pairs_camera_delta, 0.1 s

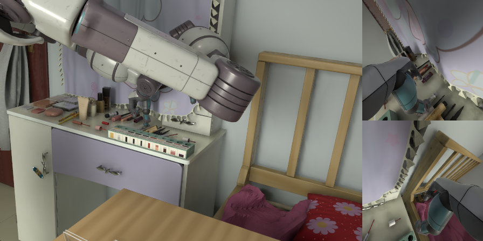R 87 -74 1335, -14 93 34, 96 5 27, 44, tips 19 14 150, 21 102 151, 9 54 93. L -173 -8 1553, -3 86 50, 62 41 -67, 44, tips 21 -14 150, 22 -103 151, 9 -55 93. Base. Camera 551, 8 -94 -33

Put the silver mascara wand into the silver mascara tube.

R: position x=+0 y=+0 z=+0 grip=+1 thumb thumb_x=+0 thumb_y=+0 thumb_z=+0 index index_x=+0 index_y=+0 index_z=+0 middle middle_x=+0 middle_y=-1 middle_z=+0 | L: position x=+0 y=+3 z=+1 grip=+1 thumb thumb_x=-1 thumb_y=+0 thumb_z=+0 index index_x=+0 index_y=+0 index_z=+0 middle middle_x=+0 middle_y=+0 middle_z=+0 | base forward=+0 left=+0 turn_left=+0.0
